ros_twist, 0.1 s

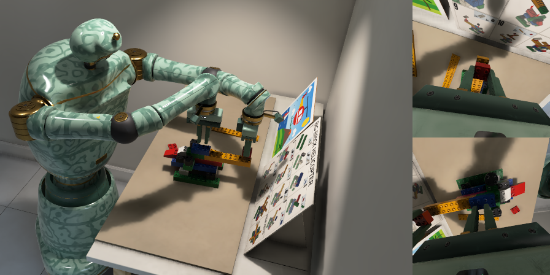R 529 124 158, 1 0 -100, -92 -40 -1, 13. L 669 184 148, 0 0 -100, 39 -92 0, 30. Base. Camera 1161 -915 1084, -41 69 -60, 83 56 7

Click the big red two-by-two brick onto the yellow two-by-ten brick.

right_twist: {linear: {x: 0.000, y: 0.000, z: 0.000}, angular: {x: 0.00, y: 0.00, z: 0.00}}
right_gripper: {position: 0.013}
left_twist: {linear: {x: 0.000, y: 0.000, z: 0.000}, angular: {x: 0.00, y: 0.00, z: 0.00}}
left_gripper: {position: 0.020}
cmd_vel: {linear: {x: 0.000, y: 0.000}, angular: {z: 0.00}}
